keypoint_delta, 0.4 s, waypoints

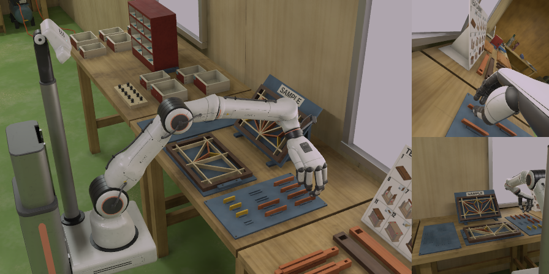R 352 1182 1605, 4 99 -9, 46 -10 -88, 12, tips 21 50 176, 34 83 178, 9 83 178, -14 57 94, -30 55 84. Base. Camera 1233, -1 51 86, 100 2 0

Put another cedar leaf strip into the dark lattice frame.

R498526500502499500502499500t500501500i500500500m500500500r500500500l501500500
